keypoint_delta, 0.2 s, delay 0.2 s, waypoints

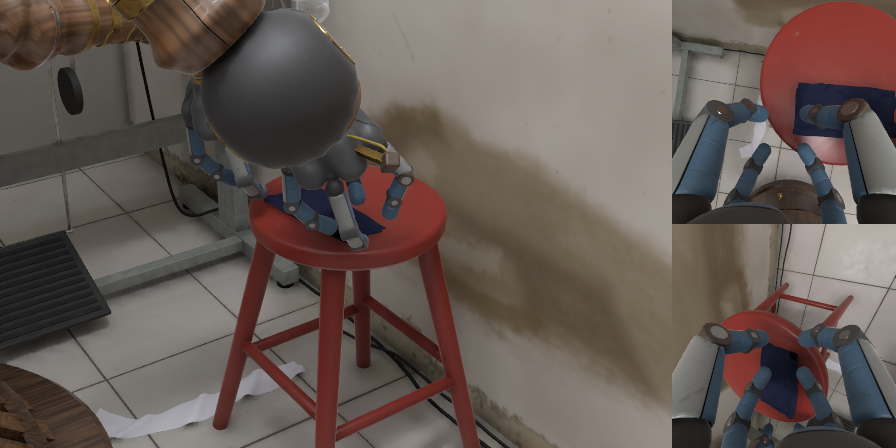R 33 580 1103, 30 91 28, -95 29 6, 61, tips 0 -41 179, 40 0 178, 0 40 178, -40 0 179. L -108 579 1249, 29 91 29, 96 -29 -6, 64, tips 0 42 179, 41 0 179, 0 -41 179, -41 0 179. Camera 1078, 0 47 88, 100 -1 0

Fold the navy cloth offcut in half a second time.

R516472525475526472461506468t500499500i502500500m500502500r498500500 L509462528474528466450504461t500504500i505500500m500494500r495500500
